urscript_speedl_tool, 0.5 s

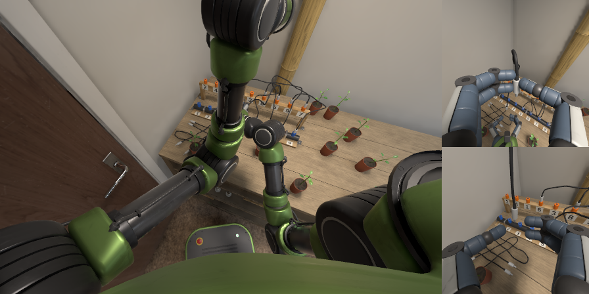R 29 481 476, -19 36 91, 98 6 18, 27, tips 0 -23 129, 12 21 130, -12 22 131. L 65 174 467, -13 34 93, 99 6 12, 5, tips 0 13 127, 12 -8 131, -12 -9 131. Base. Camera 1608, 0 86 51, 100 0 0

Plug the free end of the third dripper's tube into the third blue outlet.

speedl(in_tool([0.021, -0.001, 0.070, -0.03, -0.02, 0.02]), a=5) # right
rq_move(201) # right
set_thumb([0.000, 0.000, 0.000]) # right
set_index([0.000, 0.000, 0.000]) # right
set_middle([0.000, 0.000, 0.000]) # right
speedl(in_tool([0.000, -0.001, 0.000, 0.00, 0.00, 0.00]), a=5) # left
rq_move(255) # left
set_thumb([0.000, 0.000, 0.000]) # left
set_index([0.000, 0.000, 0.000]) # left
set_middle([0.000, 0.000, 0.000]) # left
set_base([0.000, 0.000, 0.000])
